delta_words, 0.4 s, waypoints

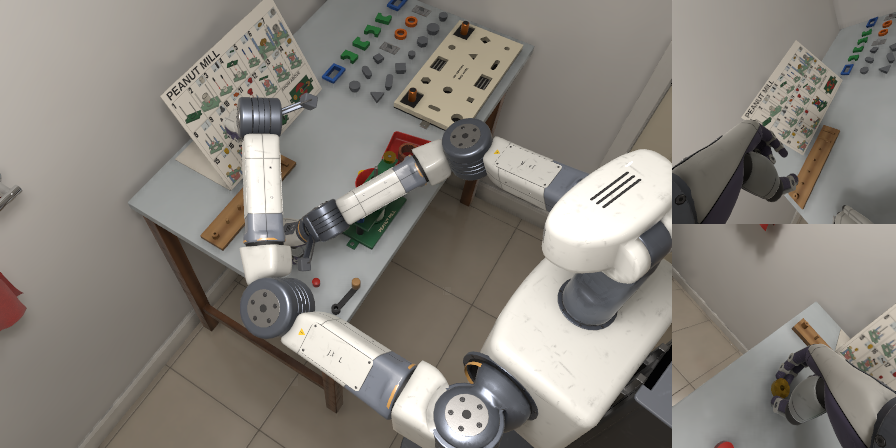R -144 1253 682, 0 100 0, -95 0 31, 23, tips 15 28 124, 24 66 125, 7 67 125, -10 41 58, -21 40 53. L -181 966 792, -1 100 0, 44 0 -90, 15, tips 15 -25 125, 15 -68 125, 6 -43 74, -10 -40 66, -21 -40 59. Base. Camera 1268, -2 85 53, 100 2 0

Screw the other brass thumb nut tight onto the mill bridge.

R right 5 up 42 away 3 ccw 12 close 15t501516496i499492498m500492497r500501499l500501498 L right 0 open 1t500500500i499500500m500500500r500500500l500500500 B500500500
